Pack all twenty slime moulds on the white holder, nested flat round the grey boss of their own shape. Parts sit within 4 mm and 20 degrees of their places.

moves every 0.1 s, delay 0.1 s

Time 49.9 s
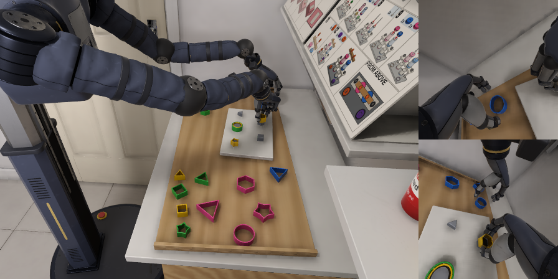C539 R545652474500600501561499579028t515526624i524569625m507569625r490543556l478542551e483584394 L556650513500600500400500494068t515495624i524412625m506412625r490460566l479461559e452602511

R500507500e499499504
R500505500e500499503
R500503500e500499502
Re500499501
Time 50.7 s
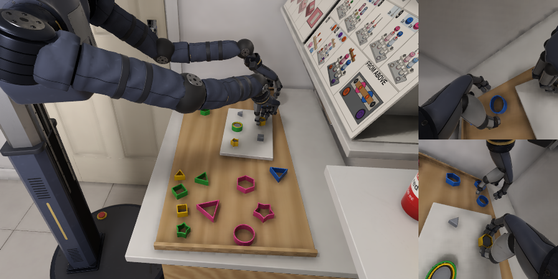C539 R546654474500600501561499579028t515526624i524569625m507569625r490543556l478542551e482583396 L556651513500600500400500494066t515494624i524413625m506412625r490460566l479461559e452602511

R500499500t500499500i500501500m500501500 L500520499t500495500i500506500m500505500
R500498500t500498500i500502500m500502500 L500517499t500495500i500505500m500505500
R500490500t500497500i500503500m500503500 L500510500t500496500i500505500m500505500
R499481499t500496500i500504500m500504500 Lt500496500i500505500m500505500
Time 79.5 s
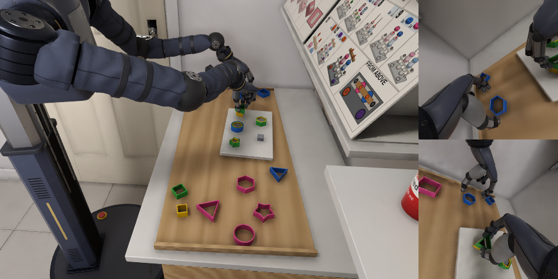C539 R528650489506600502562495578023t514524624i524561626m506565625r490542556l478542551e482583396 L528650532500600500400500496067t515494624i524412625m507413625r490460566l479461560e425607530

R499508500
R500508500
R501508500
R500507500
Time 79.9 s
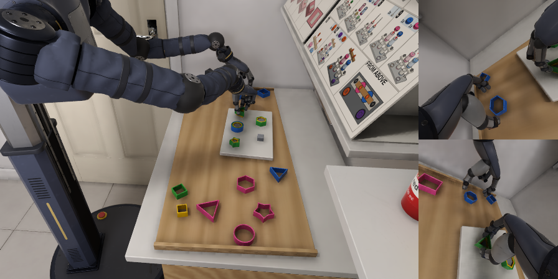C539 R528653489506600502562495578023t514524624i524561626m506565625r490542556l478542551e481584397 L528650532500600500400500496067t515494624i524412625m507413625r490460566l479461560e425607530

R500504499
R499502500
hold
hold
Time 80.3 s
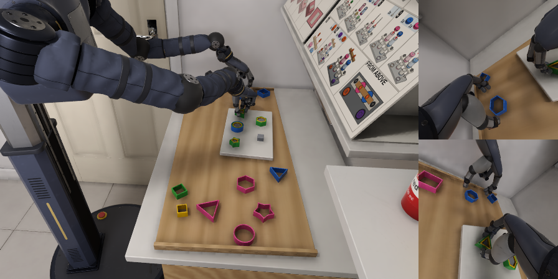C539 R528654489506600502562495578023t514524624i524561626m506565625r490542556l478542551e480585398 L528649532500600500400500496067t515494624i524412625m507413625r490460566l479461560e425607530

hold
R500501499t501506499i499497499m500497499
Rt500501500i500500501m500499500
Rt500498500i500501500m500501500
R500499500t500497500i500502500m500503500
R500491500t500496500i500504499m500504500
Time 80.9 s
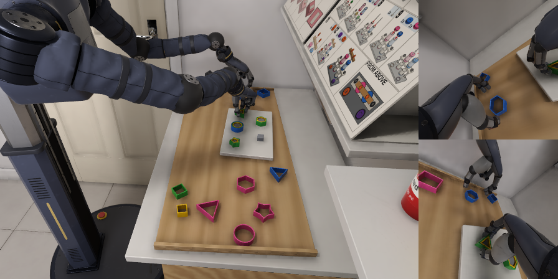C539 R528654489506600502562495578026t514523624i524562626m506566625r490542556l478542551e481585398 L528650532500600500400500496067t515494624i524412625m507413625r490460566l479461560e425607530

R501482498t501495500i500511499m500507500r500499502l500499501
R504479489500502500500t501498500i500511499r501497503l501497503e512489483
R507480478500503500500t501501500i500507500m500503500r500499506l501498505
R510488465500505501500r500499504l500499503
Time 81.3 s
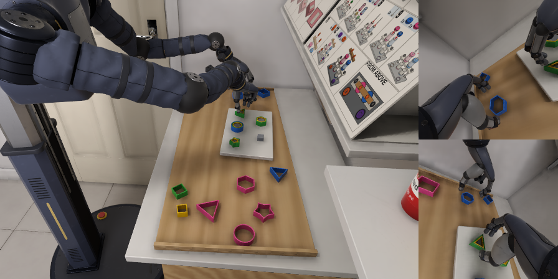C539 R530646484506600502564495576039t514519624i524573625m506573625r490540560l479539554e485581391 L528650532500600500400500496067t515494624i524412625m507413625r490460566l479461560e425607530

R513496455500507502500r500500503l500500502
R515500450500509502500r500500502l500500502
R515500449500510501500i499499500r500500502e504499458
R515500449499510501500r500500502e503496460
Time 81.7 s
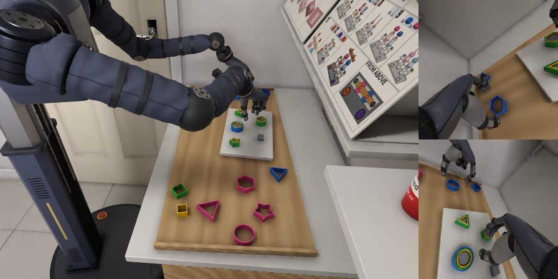C539 R536645463504600502574496567037t515521624i524573625m506573625r490540563l478539557e488582372 L529649532500600500400500496067t515494624i524412625m507413625r490460566l479461560e425607530

R516500449499511501500r500500502l501500502e500497462
R516500448500512502500r500500502e498499463
R516500448500512502500e496498464
R516500449500511502500l500500501e495497467
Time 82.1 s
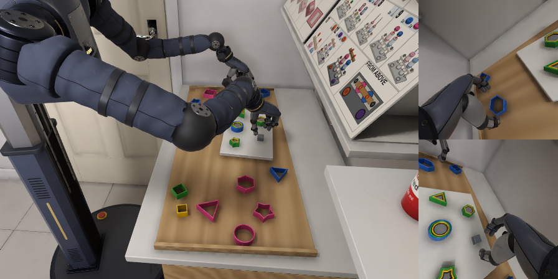C539 R543645440502600501585497553037t515521624i523573625m506573625r490540566l479539559e487581355 L528650532500600500400500496067t515494624i524412625m507413625r490460566l479461560e425607530

R515500449499510501500e494496469
R514500452499509501500e493495471
R513501457500508501500e493496475
R511503463500507501500e494497480
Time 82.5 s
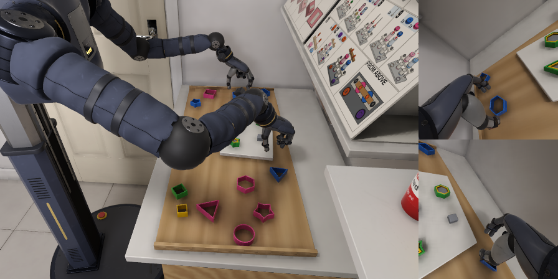C539 R549645419501600500592499540037t515521624i523573625m506573625r490540566l479539559e484579342 L528649532500600500400500496067t515494624i524412625m507413625r490460566l479461560e425607530

R509506469500505501500
R507509479500503500500
R504512488499502500500
R501508495
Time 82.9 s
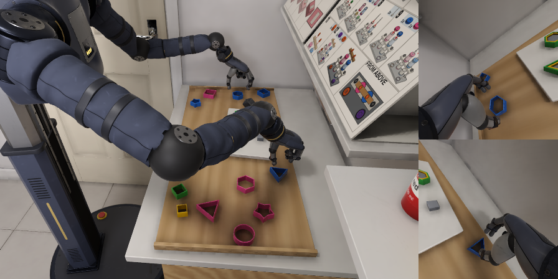C539 R552649409500600500594500535037t515521624i523573625m506573625r490540566l479539559e482580338 L528649532500600500400500496067t515494624i524412625m507413625r490460566l479461560e425607530

R500502499500501500500
hold
hold
R500506500t500496500i500505500m500504500
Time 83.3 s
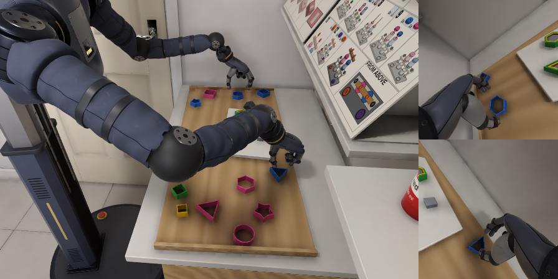C539 R552650408500600500594500534037t515521624i523573625m506573625r490540566l479539559e482580338 L528650532500600500400500496067t515494624i524412625m507413625r490460566l479461560e425607530

R500513500t500493500i500507500m500506500
R500516500
R500515500m500503500
R500511500
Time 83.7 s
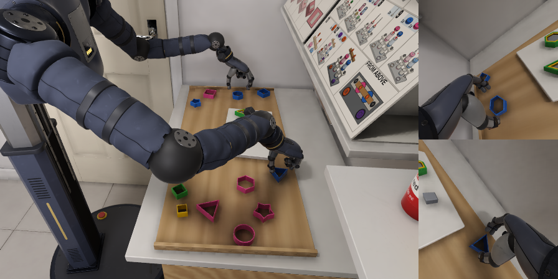C539 R552656408500600500594500534050t515514624i523579625m506579625r490540566l479539559e481583339 L529650532500600500400500496067t515494624i524412625m507413625r490460566l479461560e425607530

R499508500
R499504500
R500501500
hold
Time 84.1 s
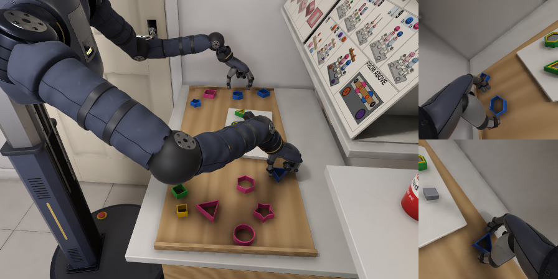C539 R552658408500600500594500534050t515514624i523579625m506580625r490540566l479539559e481584340 L528650532500600500400500496067t515494624i524412625m507413625r490460566l479461560e425607530

hold
R500500500t500505500i500496500m500496500
Rt500506500i500495500m500495500
R500501500i500495500m500495500
Rt500504500i500495500m500495500
Rt500504500i500495500m500495500
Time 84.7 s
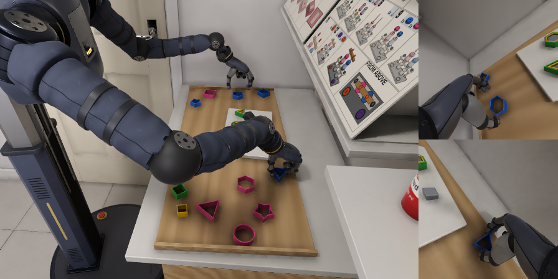C539 R552658408500600500594500534041t515519624i523575625m506575625r490540566l479539559e481584340 L528650532500600500400500496067t515494624i524412625m507413625r490460566l479461560e425607530

Rt500504500i500495500m500495500
Rt500499500i500494500m501500500
R500498500i500494500m500501500
R500489500i500493500
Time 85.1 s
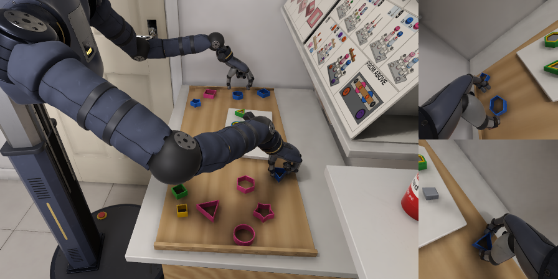C539 R552658408500600500594500534036t515520625i524571626m506571626r490540566l479539559e481584340 L528650532500600500400500496067t515494624i524412625m507413625r490460566l479461560e425607530

R500479501i500493500
R498473506500499500500t501505499i500498499m500498499e505486495
R495473514500498500500t501510499i499498499m500495499r500500499l500500499
R491481530500495500500t501514498i499497498m500493498r500500497l501500497
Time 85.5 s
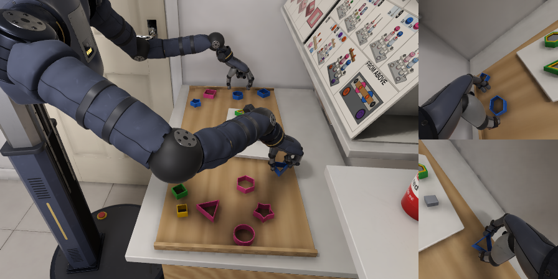C539 R552651409500600500594500535036t514518625i524565626m506572625r490540566l479539559e482581338 L529650532500600500400500496067t515494624i524412625m507413625r490460566l479461560e425607530

R487491544500493501500t501513498i499495498
R485497550500491501500t501511498i499493498r500500497l501501497
R485499552500490500500t501508499i499495499m500495499r500500497l501500498e509501533
R484500553500489500500l500500498e508500535
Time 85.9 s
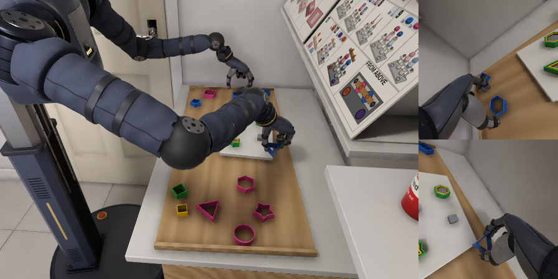C539 R547645427500600500590500544033t514521624i524566625m506571625r490540563l479539556e485580347 L529650532500600500400500496067t515494624i524412625m507413625r490460566l479461560e425607530

R484499552500489500500r500500497l500500498e506501536
R484500552500488500500l500500498e504502537
R485500553500488499500e502501539
R484500553500489500500r500501498l500501498e500500541
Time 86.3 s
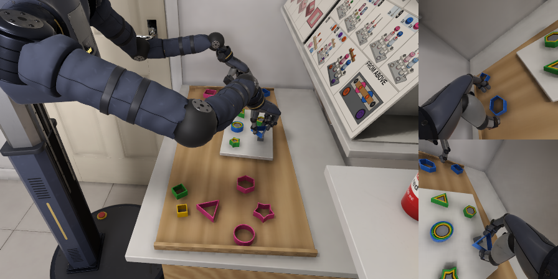C539 R539645453500600500579501561033t514520625i524566625m506571625r490540559l479540553e489581368 L528650532500600500400500496067t515494624i524412625m507413625r490460566l479461560e425607530

R484499552500489500500t501510498i499495499e498499542
R485499548501490500500t501511498i499494499e496499541
R487500544501492499500t501512498m501494499r500501499l500501499e493499539
R489501538500493499500t501512498i499493498m501494498
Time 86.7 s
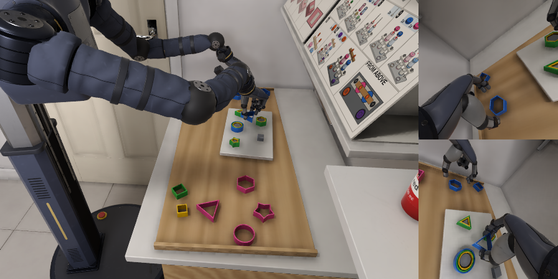C539 R533645476500600500569500573033t514520624i524566626m506571625r490541557l479541552e487580387 L529649532500600500400500496067t515494624i524412625m507413625r490460566l479461560e425607530

R490502532500495500500t501511498r499501499l500501499
R493505524501497500500t501510498i498494498m500495498r499501499
R496508515501498500500t501509499i498496499r499502499
R498505506500499500500m500496499
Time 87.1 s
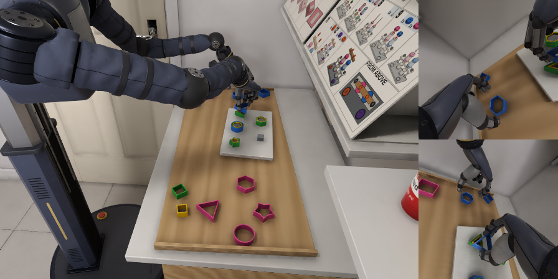C539 R529647488500600500563500577033t514520624i524565625m506571625r490542556l478542551e483581398 L528650532500600500400500496067t515494624i524412625m507413625r490460566l479461560e425607530

R499501501i499495499r500501500
Rl500500501
hold
R500500500500499499500
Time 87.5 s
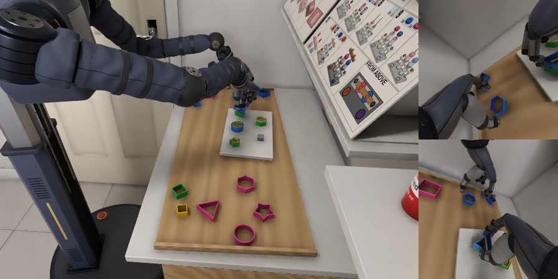C539 R529648489500600500563500578033t514520625i524566626m506571625r490543556l478542551e482581399 L528650532500600500400500496067t515494624i524412625m507413625r490460566l479461560e425607530

R499500501501498496500
R498501501501497493500
R498503500500498495500
R500504500
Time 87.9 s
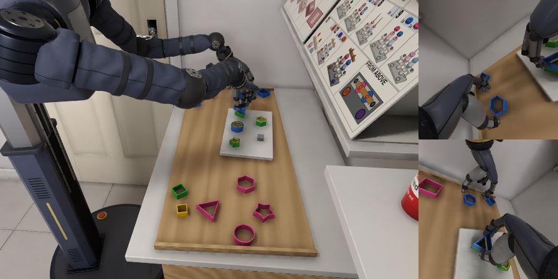C539 R528648490506600501560496580033t514520625i524566626m506571625r490543556l478542551e483581397 L529650532500600500400500496067t515494624i524412625m507413625r490460566l479461560e425607530

R500504500
R500504500
R500506499
R499508500
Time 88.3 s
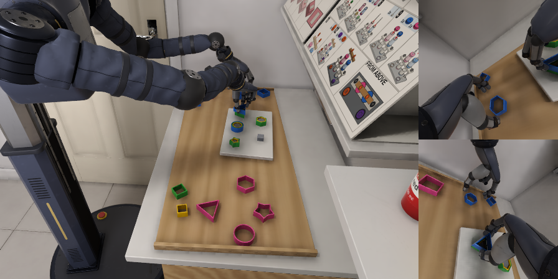C539 R528650490507600500560496580033t514520625i524566626m506571625r490543556l478542551e482583398 L528650532500600500400500496067t515494624i524412625m507413625r490460566l479461560e425607530

R499509500
R500508500
R500506500
R500504500
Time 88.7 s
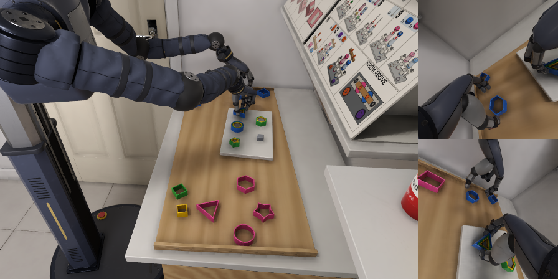C539 R528654490507600500560496580033t514520625i524566626m506571625r490543556l478542551e481584399 L528650532500600500400500496067t515494624i524412625m507413625r490460566l479461560e425607530

hold
Rt501511498
Rt501512498i499494499m500495499l501500500
Rt501513497i499493498m500494498
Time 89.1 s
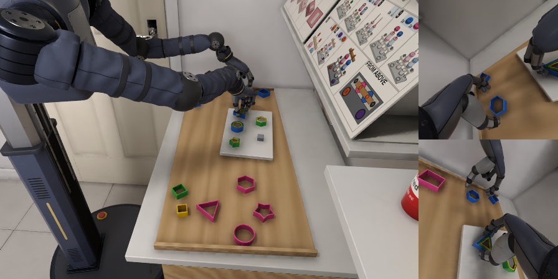C539 R528654490507600500560496580033t514520625i524566626m506571626r490543556l478542551e480584400 L528650532500600500400500496067t515494624i524412625m507413625r490460566l479461560e425607530

Rt501509499i499495499m500495499 L500502500t500495500i500504500m500504500
Rt500503500i500498500m500498500l499500500 L500509500t500494500i500505500m500505500
R500500500t500499500i500501500m500501500 L500517500t500494500i500505500m500505500
Rt500498500i500502500m500502500 L500520499t500495500i500505500m500505500
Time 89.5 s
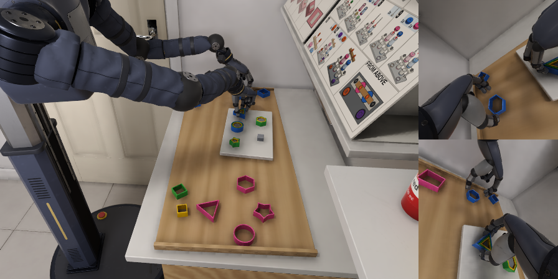C539 R528654490507600500560496580034t514519625i525566626m506572626r490543556l477542551e480584400 L528653532500600500400500496057t515489624i524417625m507417625r490460566l479461560e425608529

R500499499t500497500i499504500m500504500l501500500 L500518500t500496500i500505500m500505500
R500491499t500496500i499505500m500505500l501500500 L500510500t500496500i500505500m500505500
R500482498t501495500i499512500m501506500r500498503l501500501e509491492 Lt500496500i500505500m500505500
R497478490t501499500i500509500m501503500r500499503l501497503e513490480 Lt500496500i500505500m500505500
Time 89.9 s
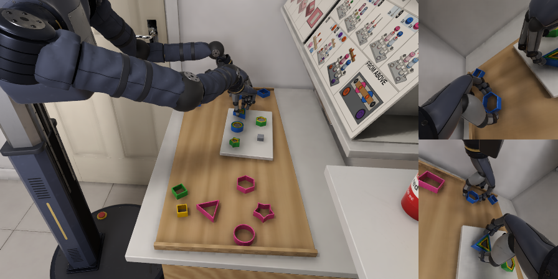C539 R528650490507600500560496580045t514515625i524573626m506577626r490543557l478542551e482582397 L528659532500600500400500497046t515484624i524423625m507423625r490460566l479461560e425609528

R494480478500501500500i500505500r500498507l501498506e515493468 Lt500496500i500505500m500504500
R492488465r500500504l500499504 L500499500t500501500i500505500m500505500
R489497455500501501500r500500504l500500503 Lt500497500i500501500m500501500
R487500449500501502500r500500502l500500502 Lt501491499i499502499m499502499r500499498l500500498
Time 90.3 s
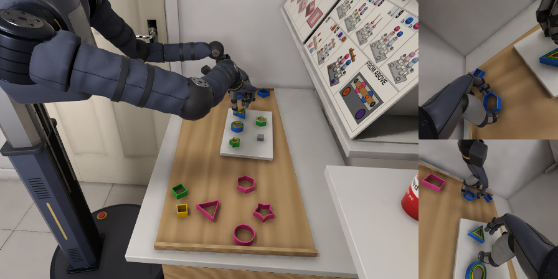C539 R525645478507600500561495579047t515516625i524578626m507578626r490541563l478540557e487581385 L528658532500600500400500496043t515485624i524427626m507427625r490460566l479461560e425609528

R486500448500502502500r500500502 L500498500t501486498i499503499m499502499r500500497
R486500448l501500502e498500447 L500489500t501488498m500504499r500500497l501500497
R486501448500501502500r500499501e496496448 L500479499t500488498i500507499m500506498r500500497
R486501447499502502500r500499501e492496449 L502473493r500500497l501499497
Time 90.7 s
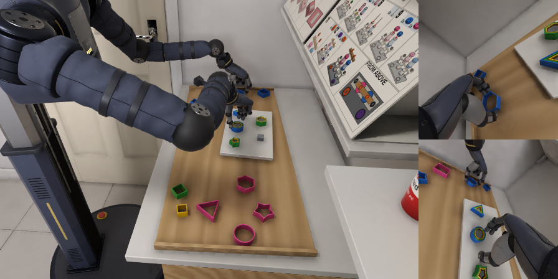C539 R519645455506600501563496578047t515516625i524578626m507578626r490541565l478540559e487583361 L529655532500600500400500497041t515481624i523425625m506426625r490460563l479461557e425609529

R486501447499502502500e487497450 L505472485500501501500r500500497
R487501447500502502500e484494451 L509480470500502501500m500506499r500500497l500500498
R487501447500502501500e482492452 L514491457500504500500r500499497l500500498
R487501447500502501500 L516498450500505500500
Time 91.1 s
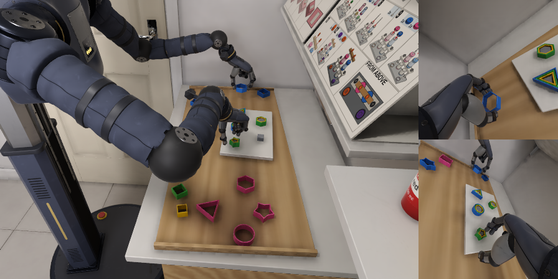C539 R512645429504600500566497575047t515516625i524578626m507578626r490540566l479540559e479580333 L532645519500600500400500500041t515482624i524426625m507426625r490460559l479460554e430608526

R487501448500502502500 L516499448500505500500r500499498l500499498
R487500448499502502500 L516499447500506500500
R486500448 L516499448500506500500
R486501448500501502500 L515500451500505500500r500499499l500499499
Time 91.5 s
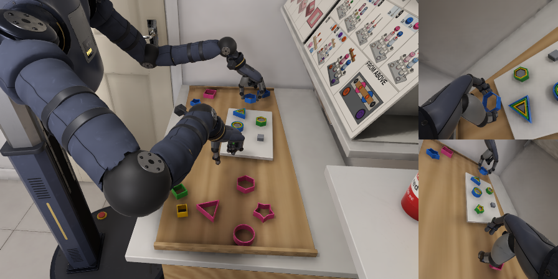C539 R506645405503600500568498573047t515516625i524578626m507578626r490540566l479540559e467574313 L540645496500600500400500508041t515482624i524426625m507426625r490459557l478459552e439610515

R487501449500502502500e469477465 L514500455500504500500
R488500452 L512501461500504499500
R489500457500501501500 L510503468500503499500r499499499
R490503463 L507506478500502500500
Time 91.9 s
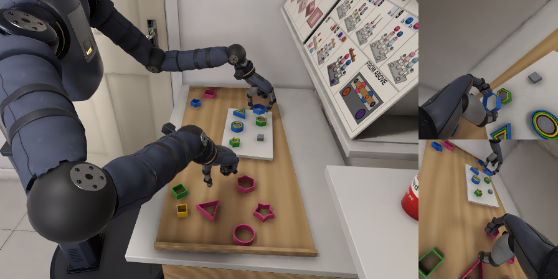C539 R501645386501600500569499572047t515516625i524578626m507578626r490540566l479540559e456567302 L545646480500600500401500514041t515482624i524426625m507426625r490458556l478458551e445610508

R492506470500501501500 L505507485
R494510480 L502505493
R497511488
R499507495 L500500501
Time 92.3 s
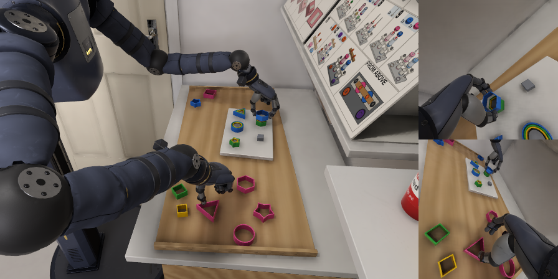C539 R498648375500600501570500571047t515516625i524578626m507578626r490540566l479540559e447562295 L546648474499600500401499515041t515482624i524426625m507426625r489457556l478458551e447609503

hold
R500500500
R500500500
hold
L499501499501500498500t502489498r500499500
L498503498502501497500
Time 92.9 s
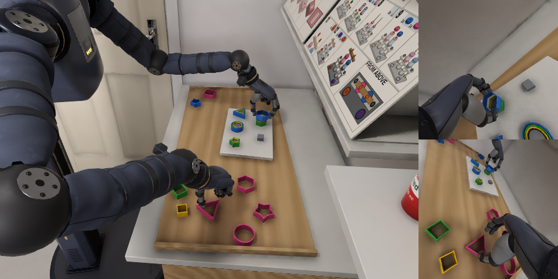C539 R498650374500600500570500571047t515516625i524578626m507578626r490540566l479540559e446562295 L546648474500600500401500515041t515482624i524426625m507426625r489457556l478458551e447610503

L498505499
L499505500
L500507500
L500509499
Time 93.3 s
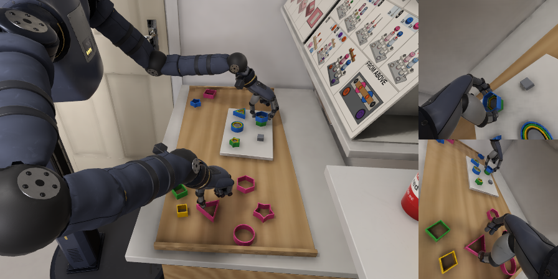C539 R498650374500600500570500571047t515516625i524578626m507578626r490540566l479540559e446562295 L546649474502600502401502516041t516482624i524426625m507426625r490457556l478458551e446611503

L499509500
L499508500
L500506500
L500504500
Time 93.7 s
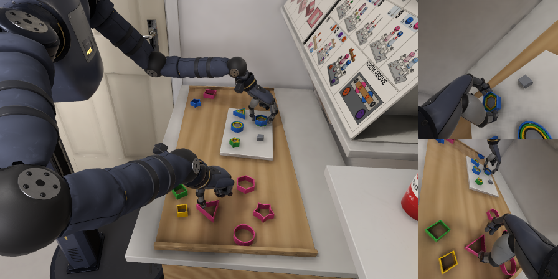C539 R498650374500600500570500571047t515516625i524578626m507578626r490540566l479540559e446562295 L546653474502600502401502516041t516482624i524426625m507426625r490457556l478458551e445611502

L500502500
hold
Lt500488498
hold
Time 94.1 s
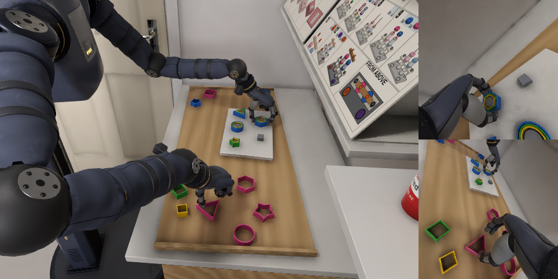C539 R498650374500600500570500571047t515516625i524578626m507578626r490540566l479540559e446562295 L546655474502600502401502516041t516482624i524426625m507426625r490457556l478458551e445611502

R500501500t500496500i500503500m500503500
R500507500t500493500i500506500m500506500
R500512500
R500515500m500503499
R500514500
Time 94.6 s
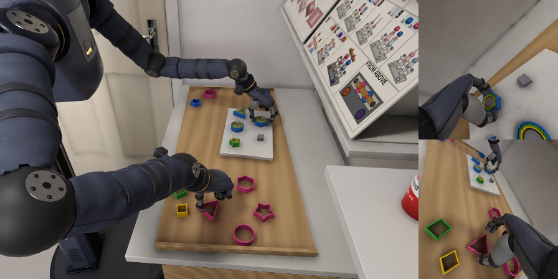C539 R498654374500600500570500571059t514509625i524584626m507584626r490540566l479540559e447565296 L546655474502600502401502516041t515482624i524426625m507426625r490457556l478458551e445611502

R500511500
R500508500i500501499
R499505500
hold
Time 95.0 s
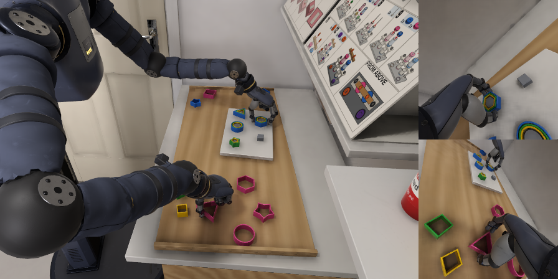C539 R498658374500600500570500571060t515509625i524584625m507584625r490540566l479540559e448567297 L546655474502600502401502516041t515482624i524426625m507426625r490457556l478458551e445611502

hold
Rt500504500i500495500m500496500 L500499500t500491499i499505499m500504499
R500500500m500495500 Lt500497500i500502500m500502500
Rt500504499i500495500 L500499500t500501500i500499500m500499500
Rt500504500i500495500m500495500 L500498500t500502500i500497500m500498500
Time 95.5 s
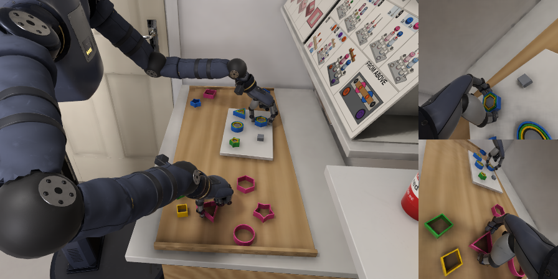C539 R498658374500600500570500571053t515512625i524580625m507580625r490540566l479540559e448567297 L546654474502600502401502516042t515483624i524426625m507426625r490457556l478458551e445611502

Rt500504500i500495500m500495500 L500491500t500503500i500496500m500496500
Rt500504500i500495500 L500484501t500504500i500496500m500496500
R500500500t500499500i500495500m500500501 L502481507500499500500t500502500i500497500m500496500r500501502l500501501
R500499500i500495500m500501500 L505481514500498500500t500501500i500498500r500500504l500500503
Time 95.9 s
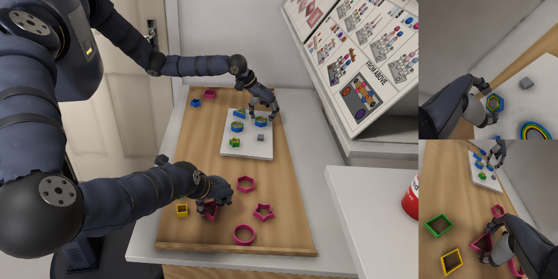C539 R498658374500600500570500571046t515514624i524575625m506576625r490540566l479540559e448567297 L546648475503600502401502515051t515487624i524421625m507421625r490457556l478458551e446610503

R500490500i500495500 L510487525500496501500r500501505l500501504
R500480501t501502500i499500500m500498500 L514493535499495501500r501503505
R502473507t501508500i499500500m500496500l500500499 L517495541499494501500r500503504l501502504
R504472515t501512499i499498500m500494499r500500497l500500497 L517495543499493501500r500502503
